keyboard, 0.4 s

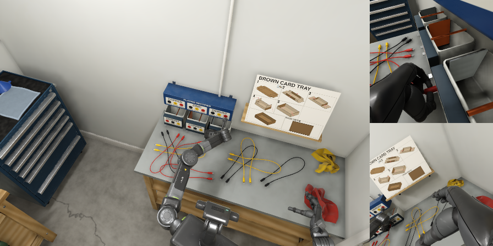R 516 1227 448, -53 42 74, 81 0 58, 96, tips 15 -12 123, 21 106 124, 4 106 125, -13 107 122, -28 104 102. L 170 1561 1038, 18 90 39, 96 -8 -27, 0, tips 14 -37 105, 18 -57 108, 7 -45 62, -10 -43 56, -22 -42 51. Base. Camera 1602, -1 81 59, 100 1 0

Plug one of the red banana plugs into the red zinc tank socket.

R> w1 L> a2 f1 s6
